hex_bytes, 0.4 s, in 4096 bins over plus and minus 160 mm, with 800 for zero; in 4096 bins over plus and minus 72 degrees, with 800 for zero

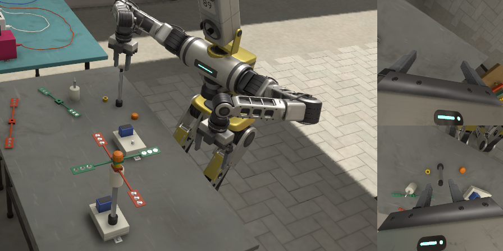R -132 976 1682, 0 100 0, 91 0 -42, 41. L 226 995 1193, 0 100 0, 73 0 -68, 110. Base. Camera 1177, 9 59 80, 99 -15 0

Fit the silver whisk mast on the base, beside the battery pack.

801808A3C800800800A16800800800800800800000800800800
